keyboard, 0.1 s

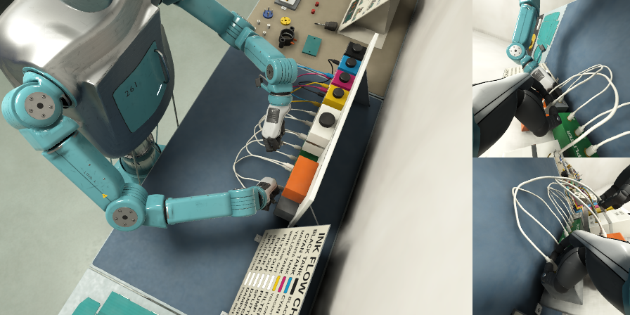R 170 1042 352, 38 91 -18, 43 0 90, 0, tips 19 36 106, 19 57 107, 6 45 63. L 179 932 492, 38 91 -18, 43 0 90, 1, tips 18 -34 106, 19 -57 107, 7 -45 63. Base. Camera 1088, 5 90 43, 100 -6 0

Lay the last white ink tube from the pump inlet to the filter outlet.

R> d1 r1 x1 L> x1
